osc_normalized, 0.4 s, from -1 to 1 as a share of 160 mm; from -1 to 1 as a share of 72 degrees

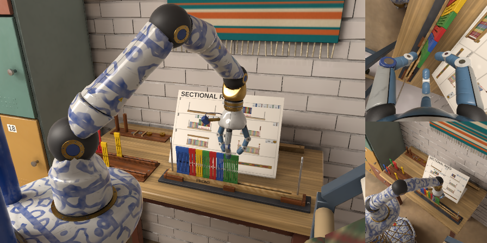R 537 -115 152, -4 0 -100, 94 34 -4, 42, tips 0 -29 147, 25 15 146, -25 14 147. Base. Camera -251 -632 664, 67 63 -39, 67 -74 -3

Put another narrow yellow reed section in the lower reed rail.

[0.002, 0.455, 0.128, 0.000, 0.000, 0.000, 0.42, 0.000, 0.000, 0.000, 0.000, 0.000, 0.000, 0.000, 0.000, 0.000, 0.000, 0.000, 0.000]
